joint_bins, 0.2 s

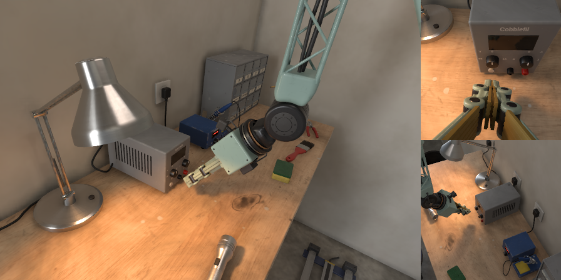R joints 44 34 145 -53 -37 -167, 567 -290 82, 61 8 -79, -2 -99 -11, 0. Torso joints 155. Camera 259 192 554, 41 -76 -50, -84 -53 11

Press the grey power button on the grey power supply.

134 138 124 115 115 127 1 128
